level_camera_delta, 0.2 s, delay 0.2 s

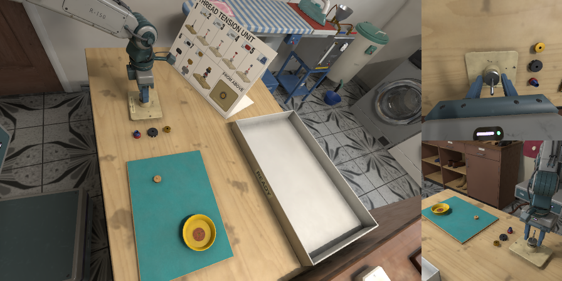R -117 532 532, 0 100 0, 36 0 -93, 42. Camera 598, 19 81 56, 97 -23 0

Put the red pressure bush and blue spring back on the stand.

R500461499
